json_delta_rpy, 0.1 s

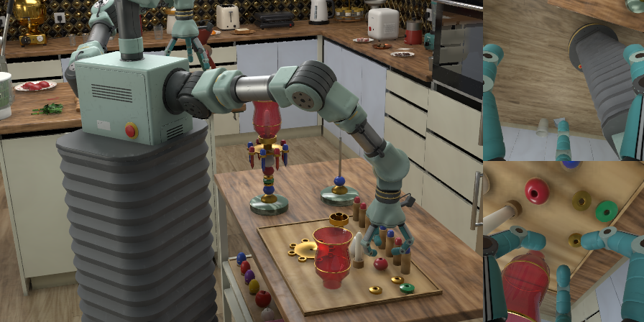R 116 -706 99, 2 6 -100, -76 -65 -6, 45, tips 0 -31 132, 27 15 133, -26 15 133. L 432 135 448, 0 0 -100, 0 -100 0, 142, tips 0 82 147, 71 -41 147, -71 -41 147. Base. Camera -1266 -1237 883, 77 53 -34, 55 -83 -4

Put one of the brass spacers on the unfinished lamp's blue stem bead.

{"right": {"position": {"x": -7.3, "y": -0.5, "z": -15.4}, "rotation": {"roll": -0.7, "pitch": 0.0, "yaw": 1.0}}}
